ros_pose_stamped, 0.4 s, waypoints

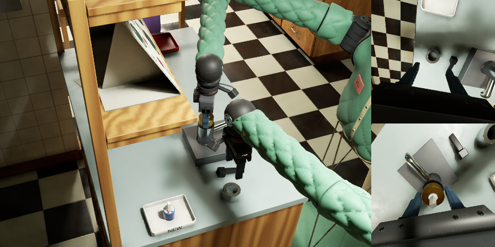R 696 -3 141, 0 0 -100, 26 97 0, 57. L 650 222 143, 0 0 -100, 17 -99 0, 66. Base. Camera 933 1125 1185, -11 -72 -68, -99 14 1
right_pose: {position: {x: 0.6965, y: -0.0030, z: 0.1410}, orientation: {x: -0.131, y: -0.991, z: 0.000, w: 0.001}}
right_gripper: {position: 0.0567}
left_pose: {position: {x: 0.6504, y: 0.2216, z: 0.1430}, orientation: {x: 0.996, y: 0.084, z: 0.000, w: 0.001}}
left_gripper: {position: 0.0660}
base: {forward: 0.0000, left: 0.0000, turn_left: 0.000}

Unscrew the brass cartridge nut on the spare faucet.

right_pose: {position: {x: 0.6966, y: -0.0033, z: 0.1412}, orientation: {x: -0.553, y: -0.833, z: 0.001, w: 0.002}}
left_pose: {position: {x: 0.6503, y: 0.2217, z: 0.1429}, orientation: {x: 0.996, y: 0.084, z: 0.000, w: 0.001}}
